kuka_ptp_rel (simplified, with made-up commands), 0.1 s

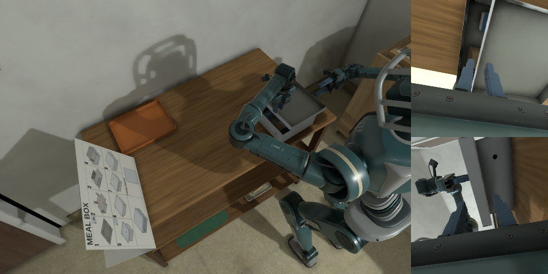R joints 55 57 -77 88 -9 62 -19, 450 -140 85, -4 100 0, 0 0 -100, 46. L joints 96 35 -86 104 -83 95 72, 436 116 131, -1 -2 -100, 5 -100 2, 20. Torso joints 301. Base. Camera -105 695 1075, 51 -21 -83, -48 -87 -8

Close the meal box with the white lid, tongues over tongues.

R: PTP_REL {A1 0.60, A2 -0.51, A3 -0.98, A4 1.11, A5 0.28, A6 -1.74, A7 -0.21}
L: PTP_REL {A1 -0.91, A2 2.40, A3 0.93, A4 0.28, A5 0.32, A6 -1.63, A7 -2.05}
